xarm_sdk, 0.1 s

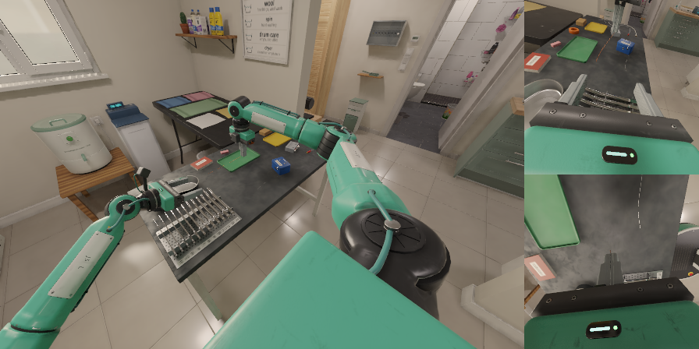R 651 -480 172, 1 -1 -100, -100 -2 -1, 0. L 622 -207 170, 10 -95 -30, -99 -10 0, 81. Camera 116 -63 614, 54 -54 -65, -71 -71 0
right.set_servo_cartesian([651.4, -480.0, 172.0, -179.3, -0.4, -88.7])
right.set_gripper_position(0)
left.set_servo_cartesian([622.5, -207.4, 169.7, -179.8, -72.7, -84.4])
left.set_gripper_position(625)

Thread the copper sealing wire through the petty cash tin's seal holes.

right.set_servo_cartesian([666.1, -442.1, 180.6, -179.1, 0.0, -87.5])
left.set_servo_cartesian([622.2, -207.6, 169.8, -179.8, -72.7, -84.5])
